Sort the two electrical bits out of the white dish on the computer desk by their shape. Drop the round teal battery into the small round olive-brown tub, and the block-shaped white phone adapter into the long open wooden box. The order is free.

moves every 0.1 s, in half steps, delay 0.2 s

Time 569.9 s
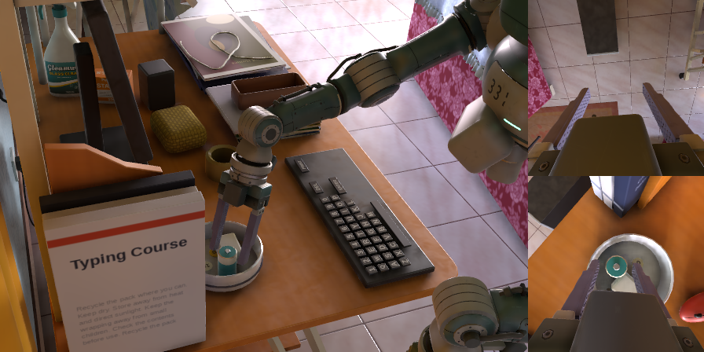C537 R493703456481593470416500554050e553638501 L558689364500600500466500594080e613629368

hold
hold
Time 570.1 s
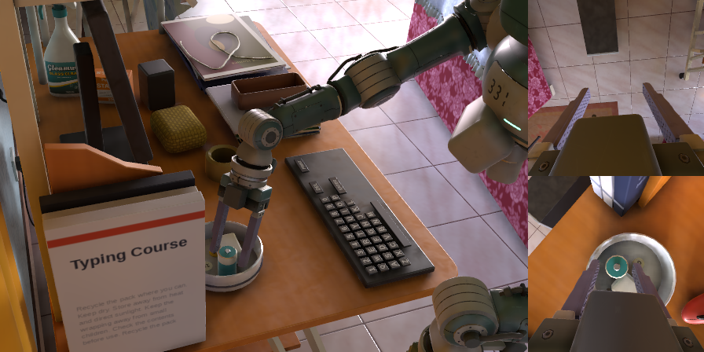C537 R493704456481593470416500555050e553638500 L558689364500600500466500594080e613629368

R500500500500500500460
R500502500500500500460
R500502500500500500460
hold
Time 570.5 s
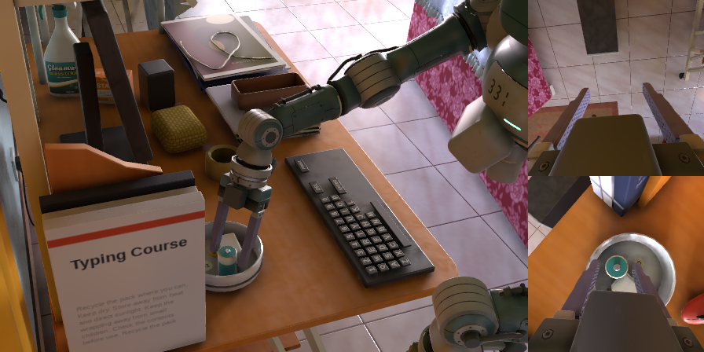C537 R493704456481593470416500555050e553638500 L558689364500600500466500594080e613629368

R500500500500500500460
R500500500500500500462
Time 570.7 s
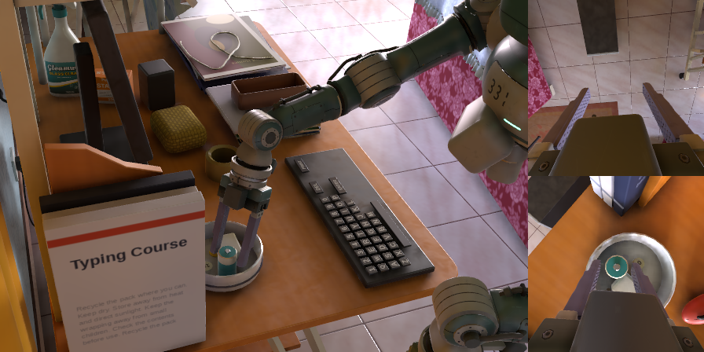C537 R493705456481593470416500555042e553637500 L558689364500600500466500594080e613629368

hold
hold
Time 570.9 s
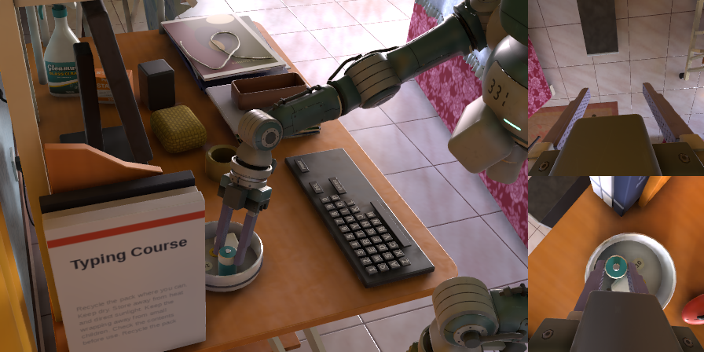C537 R493705456481593470416500555032e553637500 L558689364500600500466500594080e613629368

R500488500
R500468500
R500442506
